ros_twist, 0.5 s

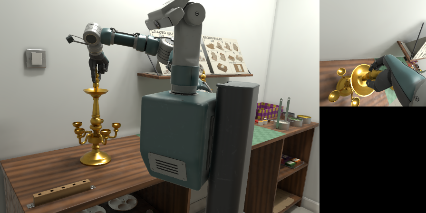R 614 -252 397, 1 1 -100, 48 -88 0, 26, tips 15 25 125, 24 65 126, 6 67 125, -10 42 56, -22 42 51. Base. Camera -235 632 534, 48 -85 -21, -86 -50 5

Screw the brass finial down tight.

twist: {linear: {x: -0.003, y: 0.003, z: 0.004}, angular: {x: 0.00, y: -0.03, z: 2.06}}
gripper: {position: 0.037}
thumb: {thumb_x: 0.000, thumb_y: -0.008, thumb_z: 0.000}
index: {index_x: -0.001, index_y: 0.017, index_z: 0.000}
middle: {middle_x: 0.000, middle_y: 0.012, middle_z: 0.000}
ring: {ring_x: 0.000, ring_y: -0.001, ring_z: 0.013}
little: {little_x: 0.000, little_y: -0.003, little_z: 0.009}
cmd_vel: {linear: {x: 0.000, y: 0.000}, angular: {z: 0.000}}
